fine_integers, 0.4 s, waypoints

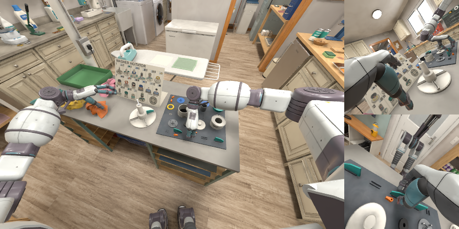R 493 -167 48, -5 2 -100, -94 34 5, 19, tips 21 38 153, 34 78 155, 9 78 155. L 717 345 175, 22 -55 -80, -31 74 -60, 119, tips 21 14 152, 30 -130 154, 6 -130 154. Base. Head -6 52. Camera 148 -8 702, 61 -7 -79, -11 -99 0
49285,-16681,4782,17809,-25523,-658,1945,2122,3814,15325,3382,7793,15487,897,7807,15464,71730,34542,17470,-5662,28198,-9329,11900,2138,1362,15190,2991,-12967,15357,580,-13019,15446,0,0,0,-1095,9133

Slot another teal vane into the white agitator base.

49298,-16685,4011,17835,-25560,-630,1822,2126,4010,15324,3382,7596,15486,897,7610,15462,71692,34521,17419,-5661,28200,-9334,11900,2137,1350,15194,2994,-12958,15361,581,-13009,15448,-15,14,-3,-1088,9125
